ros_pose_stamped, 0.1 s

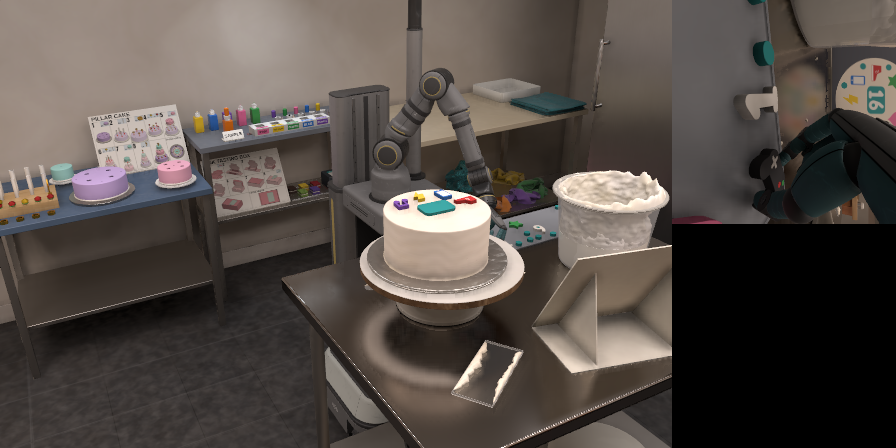R 426 122 18, 17 -52 -84, 95 31 0, 17, tips 13 19 105, 13 60 106, 5 37 57. Base. Camera 1787 -978 895, -83 37 -42, 43 90 -4
pose: {position: {x: 0.4264, y: 0.1223, z: 0.0181}, orientation: {x: 0.564, y: 0.775, z: -0.167, w: 0.231}}
gripper: {position: 0.0172}
thumb: {thumb_x: 0.0129, thumb_y: 0.0187, thumb_z: 0.1046}
index: {index_x: 0.0133, index_y: 0.0601, index_z: 0.1056}
middle: {middle_x: 0.0054, middle_y: 0.0370, middle_z: 0.0575}
base: {forward: 0.0000, left: 0.0000, turn_left: 0.000}

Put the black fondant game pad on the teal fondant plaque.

pose: {position: {x: 0.4265, y: 0.1222, z: 0.0366}, orientation: {x: 0.564, y: 0.775, z: -0.167, w: 0.231}}
gripper: {position: 0.0023}
thumb: {thumb_x: 0.0134, thumb_y: 0.0224, thumb_z: 0.1042}
index: {index_x: 0.0137, index_y: 0.0564, index_z: 0.1051}
middle: {middle_x: 0.0054, middle_y: 0.0369, middle_z: 0.0581}
